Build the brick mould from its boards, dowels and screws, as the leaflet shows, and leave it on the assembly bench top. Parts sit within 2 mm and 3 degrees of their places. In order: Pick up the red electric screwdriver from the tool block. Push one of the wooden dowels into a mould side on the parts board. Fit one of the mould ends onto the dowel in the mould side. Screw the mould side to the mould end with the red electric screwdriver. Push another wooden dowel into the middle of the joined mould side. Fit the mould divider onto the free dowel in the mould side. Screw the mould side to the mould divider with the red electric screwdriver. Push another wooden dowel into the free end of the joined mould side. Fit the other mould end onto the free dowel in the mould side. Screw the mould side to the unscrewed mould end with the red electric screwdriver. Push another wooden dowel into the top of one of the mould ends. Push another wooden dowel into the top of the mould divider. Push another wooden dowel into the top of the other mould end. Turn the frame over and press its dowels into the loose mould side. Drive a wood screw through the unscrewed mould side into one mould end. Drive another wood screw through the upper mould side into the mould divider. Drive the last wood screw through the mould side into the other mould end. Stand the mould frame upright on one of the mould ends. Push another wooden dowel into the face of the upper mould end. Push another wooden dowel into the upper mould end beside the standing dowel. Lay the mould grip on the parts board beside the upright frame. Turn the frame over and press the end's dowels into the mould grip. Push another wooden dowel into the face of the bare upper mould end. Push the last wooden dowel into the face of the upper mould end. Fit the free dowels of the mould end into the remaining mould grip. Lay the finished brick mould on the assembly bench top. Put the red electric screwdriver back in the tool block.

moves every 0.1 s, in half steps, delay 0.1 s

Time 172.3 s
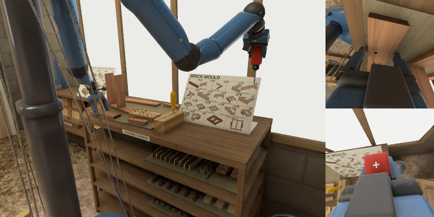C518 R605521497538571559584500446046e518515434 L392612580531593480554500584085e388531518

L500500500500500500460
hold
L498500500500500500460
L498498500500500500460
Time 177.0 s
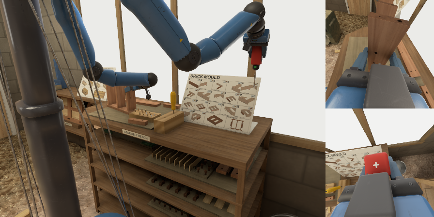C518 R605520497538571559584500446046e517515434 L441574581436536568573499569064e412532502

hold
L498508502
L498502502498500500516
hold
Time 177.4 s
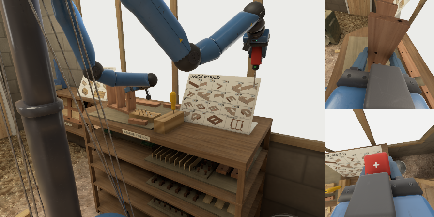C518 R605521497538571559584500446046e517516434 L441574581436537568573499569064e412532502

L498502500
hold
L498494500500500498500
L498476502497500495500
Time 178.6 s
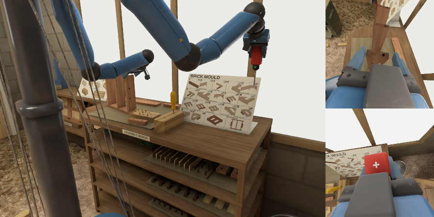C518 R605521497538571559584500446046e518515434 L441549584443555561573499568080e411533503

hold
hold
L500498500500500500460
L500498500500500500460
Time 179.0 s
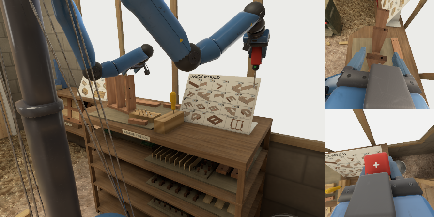C518 R605521497538571559584500446046e518515434 L441546584444557560572499569080e411532503

L498500500500500500460
L498500500500500500460
L498500500500500500463
hold
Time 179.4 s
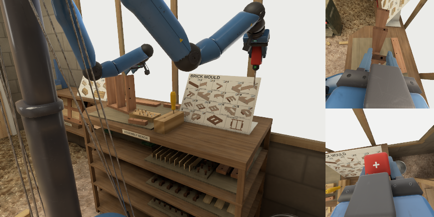C518 R605521497538571559584500446046e518515434 L441546584443557560572499569036e411532503

hold
hold
hold
L498510498
L498522500
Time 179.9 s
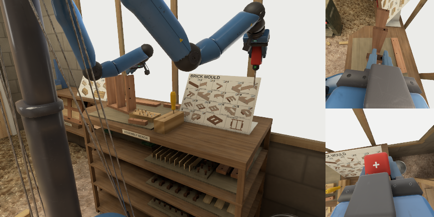C518 R605521497538571559584500446046e518515434 L441547584443557560572499569020e411532503

L498526500
L498536498
L498544500
L498546502
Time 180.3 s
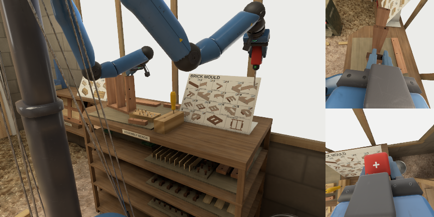C518 R605520496538571559584500446046e517515434 L441549583443555561572498569020e411532503

L497544503
L497544503
L502506509498500500500
hold
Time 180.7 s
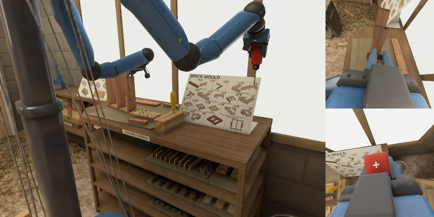C518 R605520496539570560584500446046e517516433 L441550583442553562572499569020e411533503

hold
hold
hold
R497496497 L482488498497506495500
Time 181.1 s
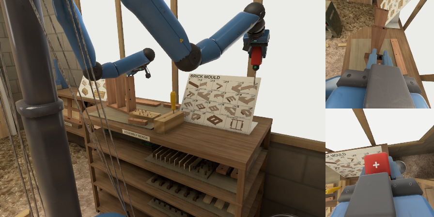C518 R606521498538571559584500446046e518516434 L442549585442553562572499569020e411532503

L470474506497516493500
L457474517507528495500
L445486525517536498500
L440504524522542501500
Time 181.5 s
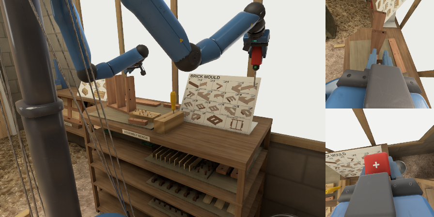C518 R606521498538571559584500446046e518516434 L435545587454553571582495557020e398535495

L441520518524546501500
L450538505524548501500
L460548493522546501500
L475548482518540500500
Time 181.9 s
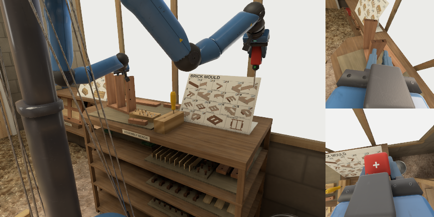C518 R605521497538571559584500446046e518515434 L423551590481539590596488525020e380533474

L489542475513532499500
L498526481506518499500
hold
hold
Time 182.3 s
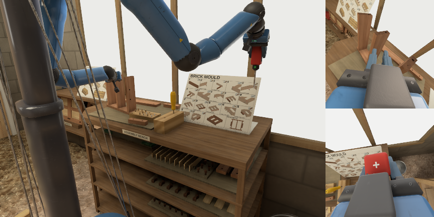C518 R605521497538571559584500446046e518515434 L421558586499531595599487505020e376530465

hold
hold
L498500500
L496500499
L496500501
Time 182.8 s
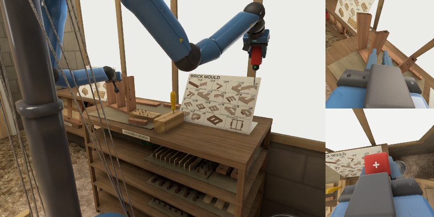C518 R605521497538571559584500446046e518515434 L421558586499531595599487505020e376530465

hold
hold
hold
R498502500 L498504500
R498514498e500516500 L498518498e500516500
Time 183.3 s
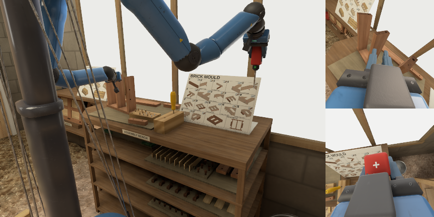C518 R605521497538571559584500446046e517516433 L420558586499531595599487505020e376530465

R498532498e500534500 L498534498e500534500
R498544500e500544500 L500544500e500544500
R500546500e498544500 L500546500e502544500
R500542500e500542500 L500544500e500542500
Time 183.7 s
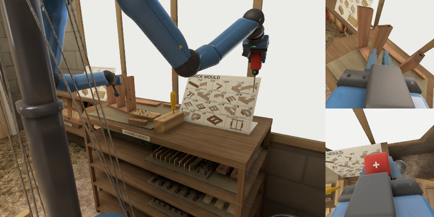C518 R605529497538571559584500446046e517524433 L420566586499531595599487505020e376538465

R498530500e504538501 L500534500e500540500
R498512500e504522501 L498516500e500524500
L498502500
hold
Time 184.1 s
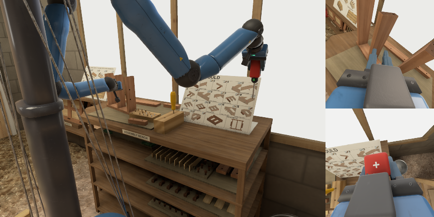C518 R605535498538571559584500446046e518529434 L420572586499531595599487505020e376544465

hold
hold
L487470505503498515530
L473436512505496534500
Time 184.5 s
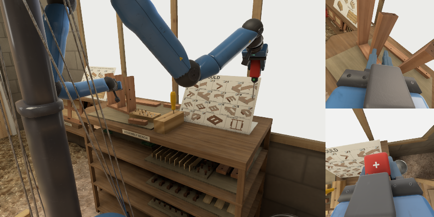C518 R605535497538571559584500446046e517529433 L420572586498531595599488505020e376544465

L463412519504494546500
L456402525503492554500
L445406535499492553500
L437418546496492548500
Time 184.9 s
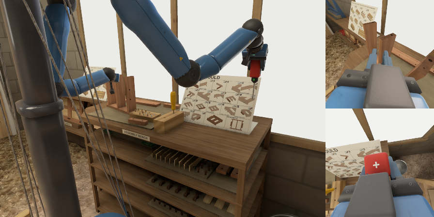C518 R605535497538571559584500446046e517529433 L411552591484526595597524510031e380545468

L426446560490494537500
L421476573484496525500
L417492578482498517500
R498496500 L417500578481500510500
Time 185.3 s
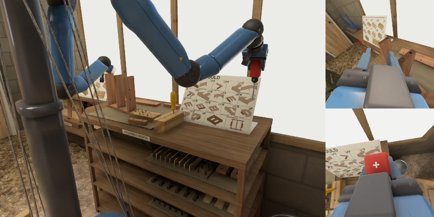C518 R605535497538571559584500446046e517529433 L395542605474529592587548510050e391548479

L417504578480502508500
L420512575481504504500
L437538554488512489500
L458564526495522474500
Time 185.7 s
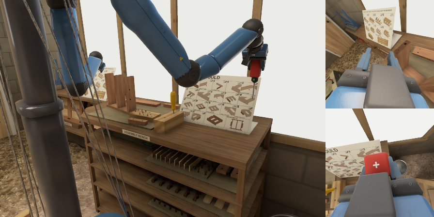C518 R605535497538571559584500446046e517529433 L378544621476541588586551500050e393549495

L484572497501528466500
L506570475505528460500
L527564463507532460500
L544554458510536463500
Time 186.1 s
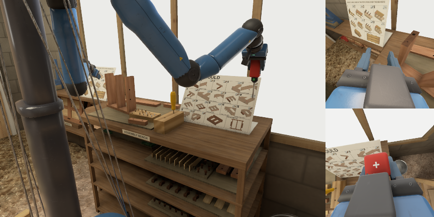C518 R605535497538571559584500446046e517529433 L376560620505542590594527482050e393549490

L559544454515538467500
L570536450519538471500
L575530449518540473500
L575526447518540473500
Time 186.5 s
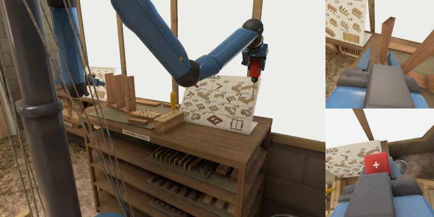C518 R605535497538571559584500446046e517529433 L389570609539527588590509457050e396549483

L571526446520540476500
L569526447520540476500
L561520462515532479500
L553514483509524486500
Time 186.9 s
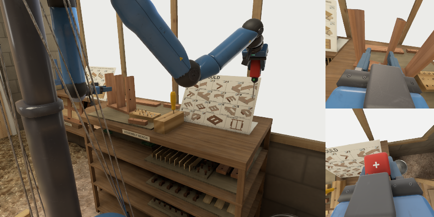C518 R605535497538571559584500446046e517529433 L405575598566505575575501434050e395549484

L534508495506514493500
hold
hold
L498498498
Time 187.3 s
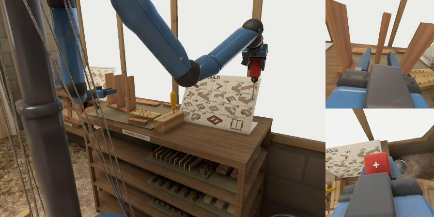C518 R605535498538571559584500446046e517529433 L411577597572499569569500428050e394549486

hold
hold
hold
L515500516
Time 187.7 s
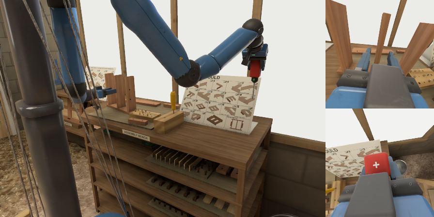C518 R605535497538571559584500446046e517529433 L411577597572500569569500428050e395549486

L532500530
L539500537
L541500540500500502500
L541500540
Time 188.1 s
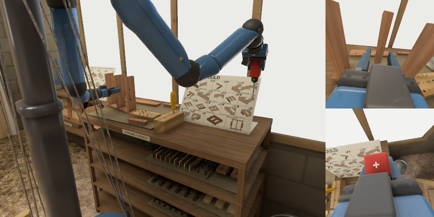C518 R605535497538571559584500446046e517529433 L419577605572500569569500428050e393549491

L537498535
L522498521
hold
L498500500
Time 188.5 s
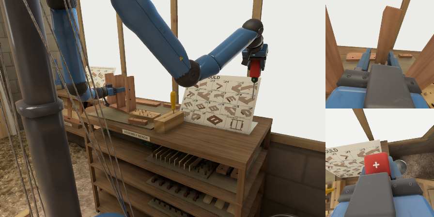C518 R605535498538571559584500446046e517529433 L424577610572500569569501428050e392549495

L498500500500500500460
L500498500500500500460
L500498500500500500460
L498500500500500500460
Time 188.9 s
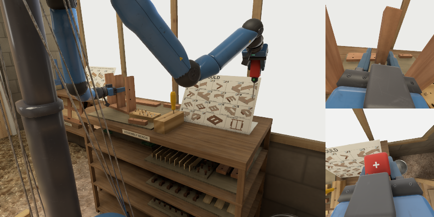C518 R605535497538571559584500446046e517529433 L424577610572500569569501428033e392549495

L498500500500500500467
hold
hold
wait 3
L500474500
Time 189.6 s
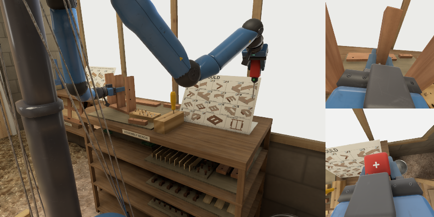C518 R605535497538571559584500446046e517529433 L424577610572500569569500428022e392549495

L502450500503500505500
L508432500515500526500
R494496499 L516430491527500547500
R471500510500496500500 L521426488533502556500
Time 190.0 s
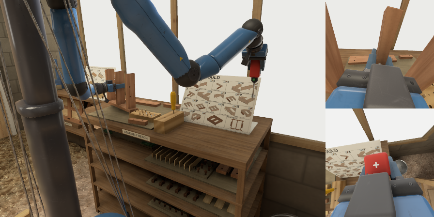C518 R605535498538571559584500446046e517529434 L426568610571507570568515428022e393549490

R443504526500490500500 L525432487536504561500
R419506542500486500500 L531446490539506564500
R405508551498484502500 L537464492546506563500
R398510554498484502500 L547484490551506558500
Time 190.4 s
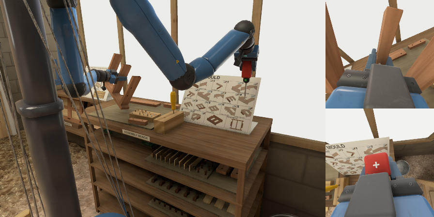C518 R592537505534571562588500452046e509534435 L432556608567521572547563438022e393549485

R398510554500484500500 L556500486553504557500
R399510552500482500500 L561506485555502559500
R401510550500482502500 L559506482554502561500
R401510550500482502500 L559508482550502560500
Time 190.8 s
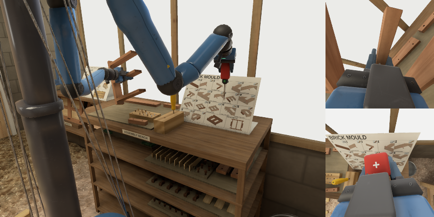C518 R569539517525572564593499464046e499538437 L445556606559519578508595471022e391548481

R403508551500484500500 L556508486548502560500
R417506541502486500500 L545504489540502552500
R436504531502490500500 L535502491530500539500
R447504525500490500500 L530502492525500534500
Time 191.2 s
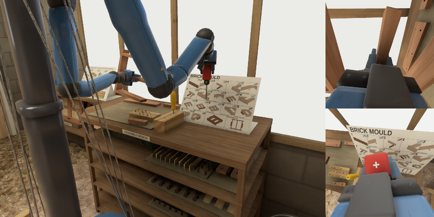C518 R550542527518572567597500474046e492541438 L456559603553516584467594503022e389548482

R450502524500490500500 L531502490525500534500
R452502522502492500500 L528504492523500534500
R455502521502494500500 L526508493520498531500
R457502519500494500500 L524510495520498529500
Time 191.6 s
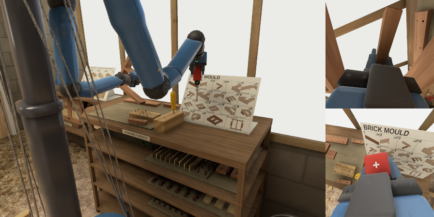C518 R539543533514572568598500480046e488541439 L463561602549514586445582518022e390549485

R457502519500492500500 L524510495520498529500
R456502521502492500500 L523514497520498529500
R455502521502492500500 L523520499522498531500
R452502522500492500500 L523526499522496531500
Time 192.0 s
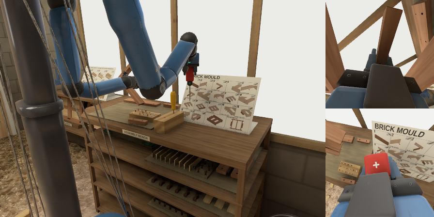C518 R530544538510572569599500486046e485542440 L468565602544511589429565527022e392549489

R452502522500492500500 L523528499522496531500
R445504525502490500500 L525532499523494536500
R423508532502486500500 L536546502530490550500
R403512534502482498500 L545556502534490559500
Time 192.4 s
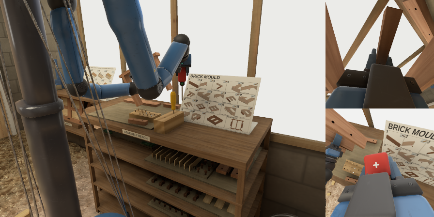C518 R518546544505572570600500493046e481542441 L474573602538506593414539532022e398549495

R392518528502478498500 L541558501527492553500
R389522519502476500500 L528554502517494536500
R389522511500476500500 L513542499507496516500
R397524504500476500500 L501530496501500504500
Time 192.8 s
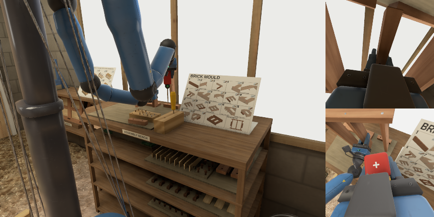C518 R495551551494571570600500509046e475544440 L482586603531500595405501531022e410546503

R420530499502482500500 L497520497
R447536499502488500500 L498512500
R476544499
R494540499
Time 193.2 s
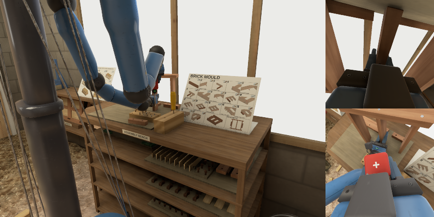C518 R479559551485571569598500521046e472545437 L482590603531500595405500531022e412546505

R500522498
hold
hold
hold
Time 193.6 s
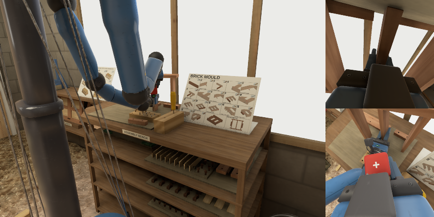C518 R479563551485571569598500521046e471545436 L482590603531500595405500531022e412546505

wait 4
R500498500
hold
L500502500498500500500
hold
hold
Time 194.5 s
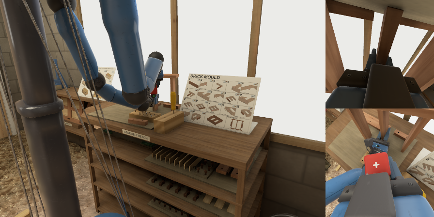C518 R479563551485571569598500521046e471545436 L482590602531499595405500531022e412546505

R502502500
R502508500
R502510500
R500508498
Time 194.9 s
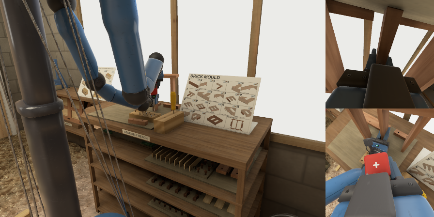C518 R480565551485571569598500521046e471545435 L482590602531500595405500531022e412546505

R500506498
R500506500
R500508500
R500508500
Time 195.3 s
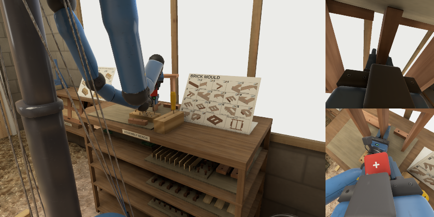C518 R480567551485570569598500521046e471545435 L482590602531499595405500531022e412546505

hold
hold
hold
hold
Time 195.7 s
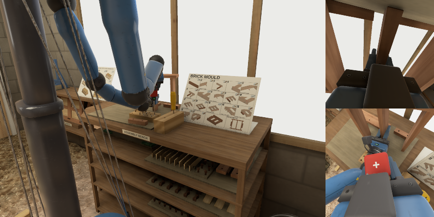C518 R480567551485570569598500521046e471545435 L482590602531499595405500531022e412546505

hold
R500492500
R500482500
R500474502
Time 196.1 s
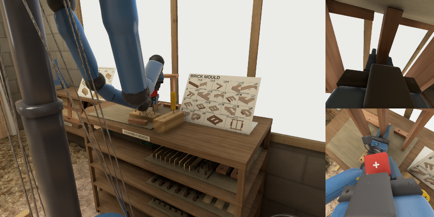C518 R480566551485571569598500521046e471545435 L482590602531500595405500531022e412546505

R500472500
R500474500
R500472500
R500462502
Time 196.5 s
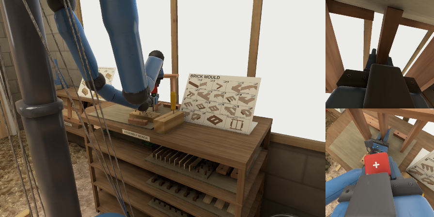C518 R480560551485571569598500521046e472545437 L482590602531499595405500531022e412546505

R499448504500498500500
R497430512500494500500
R496416520500492498500
R492400529501488496500
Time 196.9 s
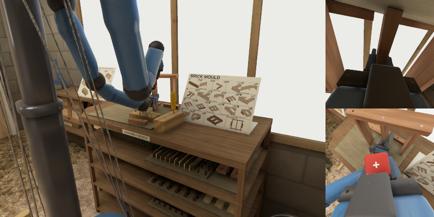C518 R479546553483571569597499525046e473542444 L482590602531499595405500531022e412546505

R487394532501486496500
R484400537501484496500
R477412540501482496500
R473428539501482496500
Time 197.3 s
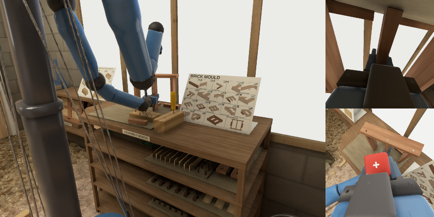C518 R475525561477571567593496536046e476533461 L482590602531499595405500531022e412546505

R473442539501484496500
R464444552500482498500
R453442567500480500500
R443448582500478502500
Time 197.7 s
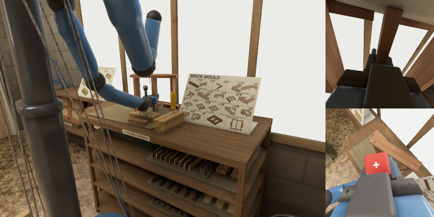C518 R467512573469572563587495549046e476521475 L482590602531500595405500531022e412546505

R438456589499480504500
R437460591499480504500
R438460589499480504500
R444464580499482504500
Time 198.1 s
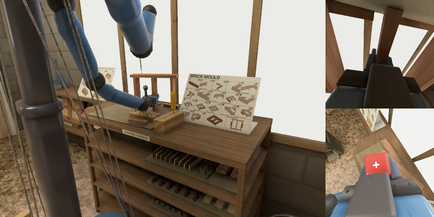C518 R453504593458572555578498562046e472501491 L482590602531500595405500531022e412546505

R452472571501484504500
R467496550501490504500
R481522529500494502500
R491528512
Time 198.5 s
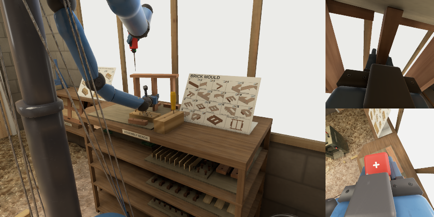C518 R445503604451571551572500569046e470484498 L482590602531500595405500531022e412546505

hold
hold
hold
hold
